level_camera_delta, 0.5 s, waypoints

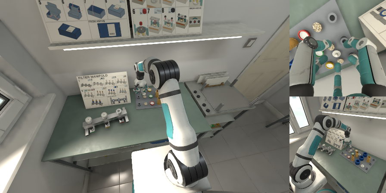R -37 694 672, -1 100 -1, -24 1 97, 56, tips 0 -37 147, 34 -11 147, 21 29 147, -21 29 147, -33 -11 147. Base. Camera 817, 0 75 66, 100 0 0

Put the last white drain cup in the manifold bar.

R467518601500515499497t500502500i499500500m499499500r500499500l500500499 B500500500
